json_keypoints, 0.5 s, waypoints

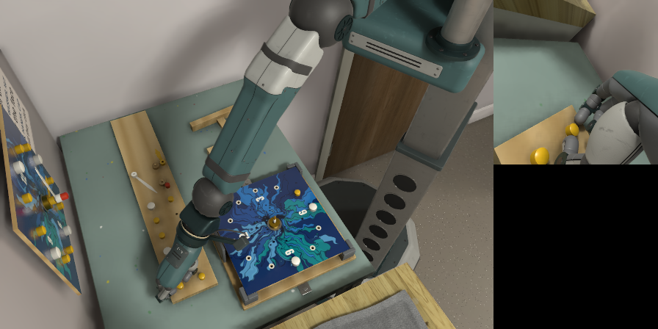R 178 700 9, 7 4 -100, 10 99 5, 9, tips 17 29 106, 18 64 107, 6 43 74. Base. Camera -119 861 840, 35 -48 -80, -81 -59 -1
{"arm": {"points": [169.4, 695.2, 129.1, 176.1, 685.6, 8.8, 179.1, 714.7, 10.2], "thumb": [17.3, 29.1, 106.1], "index": [17.7, 63.7, 107.3], "middle": [6.5, 43.3, 74.1]}, "base": [0.0, 0.0, 0.000]}

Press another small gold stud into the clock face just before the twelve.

{"arm": {"points": [169.3, 695.5, 124.9, 176.4, 690.2, 4.7, 178.5, 710.9, 5.8], "thumb": [18.3, 35.7, 104.6], "index": [18.8, 57.5, 105.3], "middle": [6.5, 43.3, 71.1]}}
